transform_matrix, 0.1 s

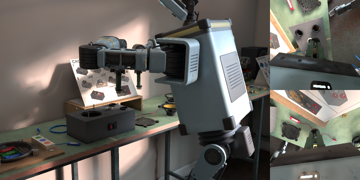R 502 -249 188, 0 0 -100, 47 -88 0, 12. L 420 81 238, 1 0 -100, -73 68 -1, 12. Base. Camera -522 1399 576, 53 -82 -22, -84 -54 0
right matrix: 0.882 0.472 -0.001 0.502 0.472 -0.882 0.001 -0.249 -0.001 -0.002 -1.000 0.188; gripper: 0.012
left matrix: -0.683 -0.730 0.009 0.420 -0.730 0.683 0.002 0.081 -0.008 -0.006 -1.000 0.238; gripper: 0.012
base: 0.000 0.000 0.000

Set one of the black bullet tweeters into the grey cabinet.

right matrix: 0.882 0.472 -0.001 0.502 0.472 -0.882 0.002 -0.250 0.000 -0.002 -1.000 0.188; gripper: 0.000
left matrix: -0.683 -0.730 0.009 0.418 -0.731 0.683 0.002 0.078 -0.008 -0.006 -1.000 0.235; gripper: 0.000
